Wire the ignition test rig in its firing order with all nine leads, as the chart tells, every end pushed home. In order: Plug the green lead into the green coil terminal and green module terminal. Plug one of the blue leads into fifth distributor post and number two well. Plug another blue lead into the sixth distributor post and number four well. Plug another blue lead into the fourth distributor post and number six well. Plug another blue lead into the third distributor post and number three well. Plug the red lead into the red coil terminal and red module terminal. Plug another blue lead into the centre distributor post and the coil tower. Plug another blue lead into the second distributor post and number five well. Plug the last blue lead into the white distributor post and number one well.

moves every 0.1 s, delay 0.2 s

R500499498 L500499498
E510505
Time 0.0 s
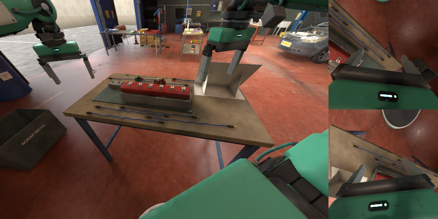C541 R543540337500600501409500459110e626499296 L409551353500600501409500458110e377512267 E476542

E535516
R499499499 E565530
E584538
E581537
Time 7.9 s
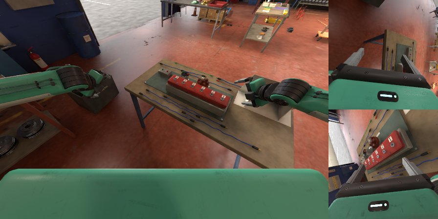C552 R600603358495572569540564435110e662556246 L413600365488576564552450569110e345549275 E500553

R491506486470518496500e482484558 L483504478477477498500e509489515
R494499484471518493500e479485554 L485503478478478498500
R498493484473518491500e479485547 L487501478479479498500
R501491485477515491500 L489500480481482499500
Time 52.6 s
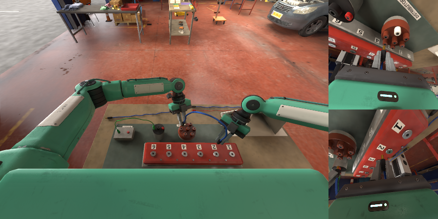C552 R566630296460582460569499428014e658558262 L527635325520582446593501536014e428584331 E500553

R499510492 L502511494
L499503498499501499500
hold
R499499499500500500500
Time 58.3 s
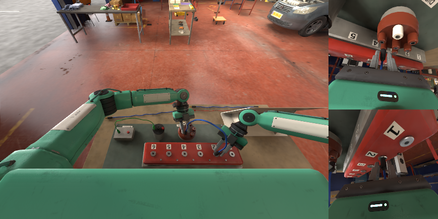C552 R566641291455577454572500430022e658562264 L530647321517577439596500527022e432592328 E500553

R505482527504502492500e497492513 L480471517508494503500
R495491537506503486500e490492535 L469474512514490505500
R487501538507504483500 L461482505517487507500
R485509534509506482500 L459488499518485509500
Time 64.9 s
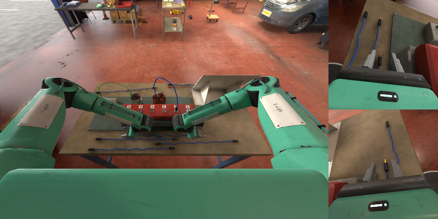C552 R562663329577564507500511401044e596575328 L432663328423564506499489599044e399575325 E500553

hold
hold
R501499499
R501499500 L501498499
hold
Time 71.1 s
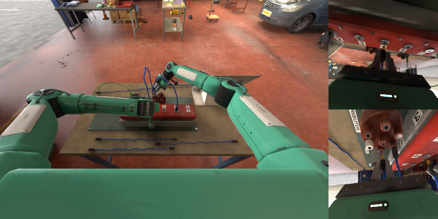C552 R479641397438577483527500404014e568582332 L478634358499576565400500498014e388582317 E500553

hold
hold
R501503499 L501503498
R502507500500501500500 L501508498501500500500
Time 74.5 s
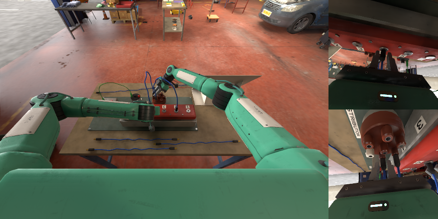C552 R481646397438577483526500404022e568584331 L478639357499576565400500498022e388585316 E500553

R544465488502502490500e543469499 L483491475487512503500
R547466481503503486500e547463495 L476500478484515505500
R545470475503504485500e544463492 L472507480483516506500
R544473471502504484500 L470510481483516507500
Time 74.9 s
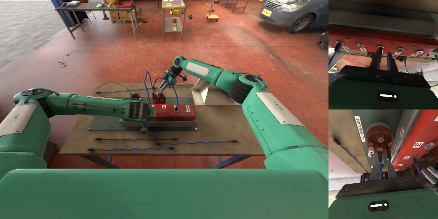C552 R496632396446583487524500403022e585573332 L474632346503583555401497510022e380578314 E500553

R541477467502503484500 L469511482483516508500
R538479464502503484500 L467511483483516509500
R536483460502503484500e524470487 L466512483484516509500
R532487457502503483500 L465512483485516510500
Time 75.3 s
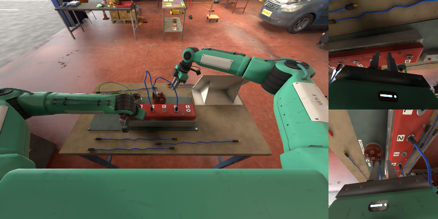C552 R516619384466594494517500402022e605556327 L461636338505595531407493535022e368570306 E500553

R527492456502503483500 L464512483486516511500
R522497456501503483500 L463511485486516512500e493492494
R517502455501503482500 L461511486486517513500e495492496
R512508456501503482500 L462511488488517513500e497497497
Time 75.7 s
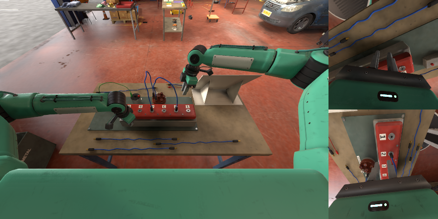C552 R529614367489599500512501401022e615545321 L446641331495600508419491559022e362567300 E500553

R506514458501502482500 L462512489488516513500e499498499
R501519459501502481500 L460511490489516514500
R495525463501502481500 L460510491490516515500
R489531465501502480522 L460510493490517515522
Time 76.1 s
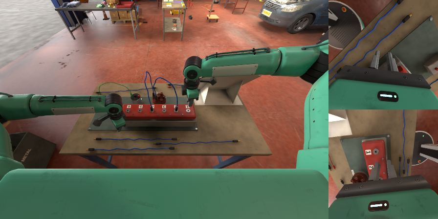C552 R535617348516599502508501400022e612539321 L428647325476597492439492579022e360565298 E500553

R483536468501502480500 L460509494491517516500
R478541472501502480500e427525524 L460508495492517516500
R475545476500502480500 L462509496493517516500
R475546481500502481500 L465510496495516516500
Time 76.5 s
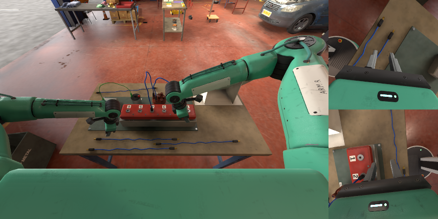C552 R530631333544590503505501400044e591543331 L410652322452587486463494593045e360566297 E500553

R478545486500501484500 L469511497496514514500
R483539490500501487500 L476511499497511512500
R491534493500501490500 L482513499498509510500
R497529495500500493500e475524495 L487515499499507507500e508507508
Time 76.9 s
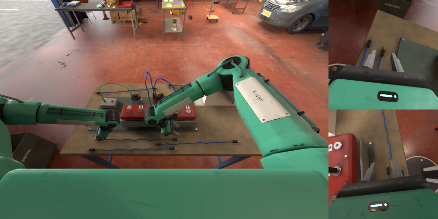C552 R520652325568573502502500400044e560561336 L395658321431572493487498599044e361567297 E500553

R500518497501500496500 L493511499500504504500
L498504499500502502500
R501500500
hold
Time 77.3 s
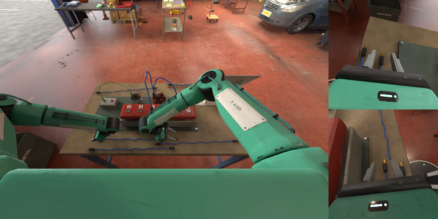C552 R517664322577564501501500400044e548571333 L388663321423564499498499600044e363569300 E500553

hold
hold
hold
R501500500
hold
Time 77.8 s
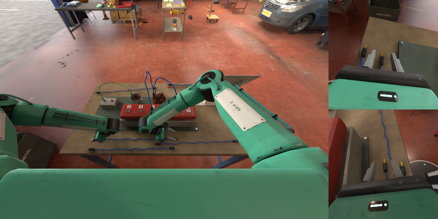C552 R517664323577564501501501400044e547572333 L388663321423564499498499600044e363569300 E500553

hold
R502501499500500500478 L501501499500500500477
R504510498 L503510500
R506520497500501500500 L504520501500501499500
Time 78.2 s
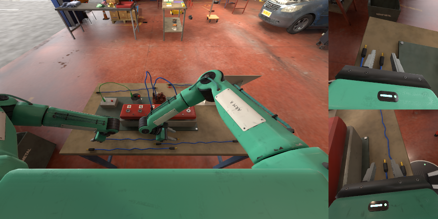C552 R517664323577564501501501400044e547572333 L388663321423564499498499600044e363569300 E500553

R504521498 L503521501
R502517499 L502517500
R500514498 L502513499
R500510499 L501510498
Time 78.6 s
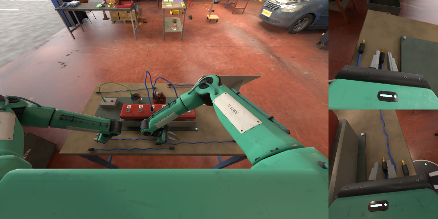C552 R518672323577564500500500400022e547577332 L389671321423564500499499600021e365573301 E500553

R501505499
L500502499
hold
R501501499500500501478 L500502499500500500479
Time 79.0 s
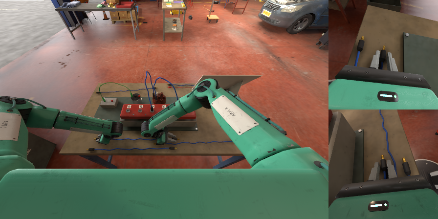C552 R518676323577564501500501400022e546580332 L389675322423564500499499600021e367576303 E500553

hold
hold
hold
hold
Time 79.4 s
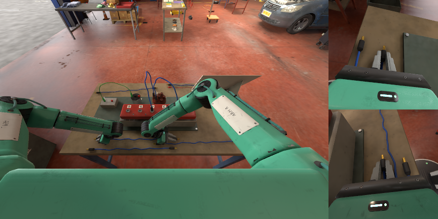C552 R518676323576564501500501400014e546580332 L389675322423563500499499600014e367576303 E500553

hold
R502488500500500503500 L502489500501500496500
R503475501500499507500e518475508 L504476501501500492500
R510464502499499514500e537461511 L512468504500499487500
R517459504498498519500 L522467507500498483500e485474487
R525457510498498522500 L532468512500498482500
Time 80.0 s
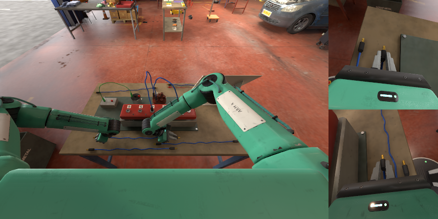C552 R519669323571570501501501400014e551575333 L390668322429570500499499600014e364572299 E500553

R530456516498498523500 L538469516500498481500
R530457521497497522500 L540472518500497481500
R527457526497496523500 L541472520501496480500
R520460531497496523500 L540472520502497480500
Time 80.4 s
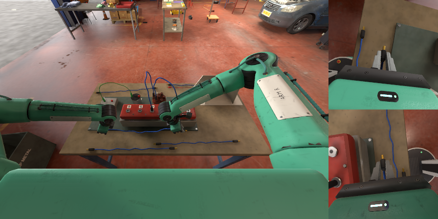C552 R529650329544590501505499400014e580555335 L404655328451587498496499600014e358563295 E500553

R514461537498495523500e559485469 L539471521502497479500
R505465544497495523500e541493475 L537471522502497478500e500491497
R497469549497494522500 L534472522502497478500e498491498
R488475553497494521500 L530474522502496479500
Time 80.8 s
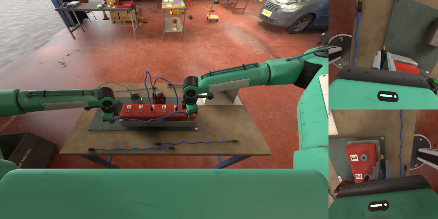C552 R537632345510599499513497401014e612545322 L421642338481598499490499600014e357559294 E500553

R481481553497493519500 L527477521502496480500
R473487552497493518500 L523481519503496480500
R467492550497493517500e469521520 L520484518503496480500
R459501544496492517500e458525523 L515486517503496480500e499504497
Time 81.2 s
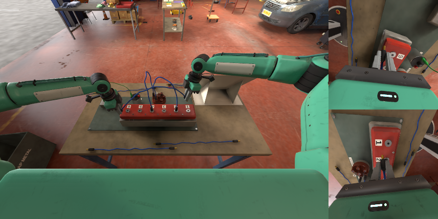C552 R531622368480598492524497403014e618548319 L434631348512599503485499599014e355556293 E500553

R454509536496491516500e451531523 L510490514504496480500e493509489
R450519525496490516500e448537520 L504495511505495480500e489513482
R450526513496489515500e447539515 L499500508504495481500
R458530503496491512500e452537510 L497505504504496484500
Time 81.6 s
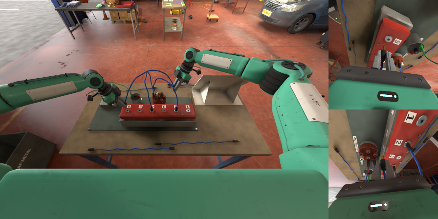C552 R513623387458589481537498407014e602559328 L440626355541591509479500598014e353559288 E500553

R469530498497493509500e461530505 L497511501504497488500
R481528496498495507500 L499515500503498491500
R490523496498497505500 L500515500502499494500
R496513497 L501510499
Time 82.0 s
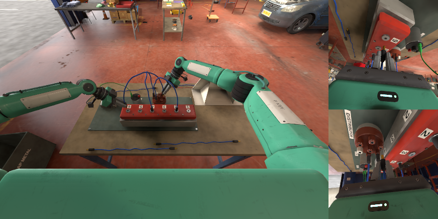C552 R497636389447579470549500413014e583573332 L439630358559579517473499596014e349564280 E500553

L501503499
hold
hold
hold
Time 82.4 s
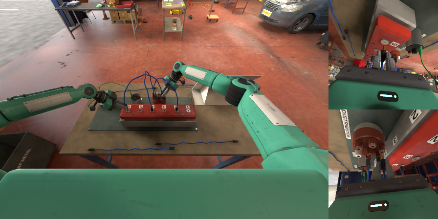C552 R495641389445577468551500414014e579579332 L439634358562577518473499596014e349566278 E500553

hold
R501504498500500501500 L500503498
R501508498 L500507498
R501510498 L500510498500499500500
R500509499 L501510498
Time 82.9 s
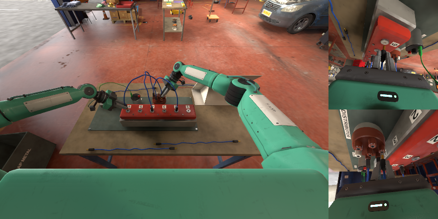C552 R495642389445577468551500414014e579579332 L439634358562577518473499596014e349567278 E500553

R501508499 L501508499
R501508498 L501509499
hold
hold
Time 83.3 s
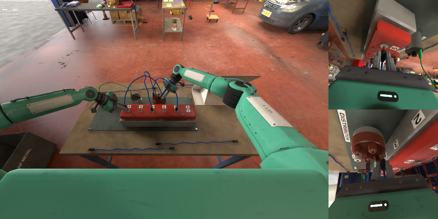C552 R495646389444577468551501414014e577582332 L438638358562576519472499596014e349568279 E500553

hold
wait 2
L502498498
R501499497
hold
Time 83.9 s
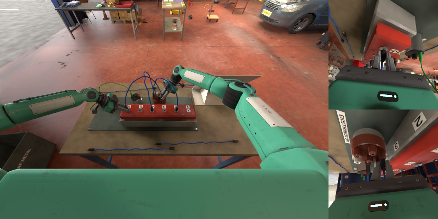C552 R495647388445577468551501414014e577583331 L438640358561577519472499596014e349569279 E500553

hold
R501503497 L502502498
R500507497 L502506498
R500510497 L502509498
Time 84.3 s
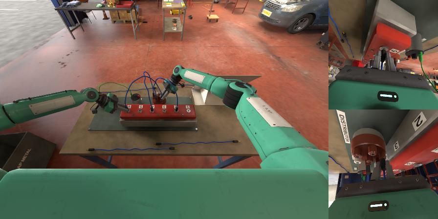C552 R495647388444577468551501414014e578583331 L439640358561577519472499596014e349569279 E500553

R500513497 L502511498
R500513497 L502512499
hold
hold
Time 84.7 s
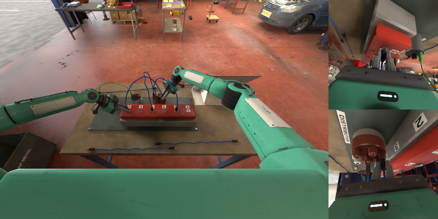C552 R495648390444576468550501414014e576584332 L438641359562576520471498596014e349570280 E500553

R501505497e498499502 L502504498
R501499497 L501498498
R502497497 L501497498
R502497497 L501496498
